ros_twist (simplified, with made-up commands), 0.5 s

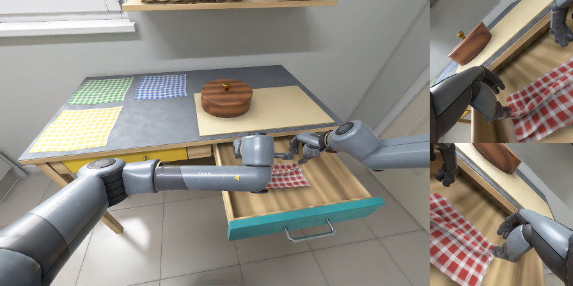R 550 -305 733, 3 1 -100, 98 21 3, 28, tips 17 25 123, 26 69 125, 6 69 124, -13 40 66. L 525 -107 734, 5 0 -100, -99 -9 -5, 42, tips 17 -17 123, 26 -76 125, 6 -76 125, -13 -40 67. Base. Head 0 45. Camera 132 0 1220, 71 0 -71, 0 -100 0

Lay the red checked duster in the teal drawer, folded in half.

right_twist: {linear: {x: -0.042, y: 0.009, z: -0.031}, angular: {x: -0.02, y: 0.05, z: 0.00}}
right_gripper: {position: 0.028}
right_thumb: {thumb_x: 0.000, thumb_y: 0.000, thumb_z: 0.000}
right_index: {index_x: 0.000, index_y: 0.000, index_z: 0.000}
right_middle: {middle_x: 0.000, middle_y: 0.000, middle_z: 0.000}
right_ring: {ring_x: 0.000, ring_y: 0.000, ring_z: 0.000}
left_twist: {linear: {x: -0.045, y: -0.008, z: -0.030}, angular: {x: 0.00, y: 0.06, z: 0.00}}
left_gripper: {position: 0.033}
left_thumb: {thumb_x: -0.001, thumb_y: -0.008, thumb_z: -0.001}
left_index: {index_x: 0.000, index_y: 0.007, index_z: -0.001}
left_middle: {middle_x: 0.000, middle_y: 0.008, middle_z: -0.001}
left_ring: {ring_x: 0.000, ring_y: 0.000, ring_z: 0.000}
cmd_vel: {linear: {x: 0.000, y: 0.000}, angular: {z: 0.000}}
head: {pan: 0.00, tilt: 0.00}
